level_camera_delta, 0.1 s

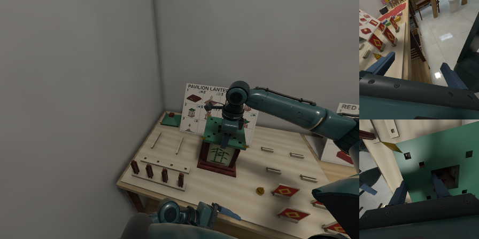R 180 392 368, 0 100 0, 28 0 96, 56. L 153 532 93, 90 39 -21, -41 55 -73, 110. Base. Camera 590, 0 62 79, 100 0 0

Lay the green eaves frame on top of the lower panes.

R500501500500500500489 L500500500
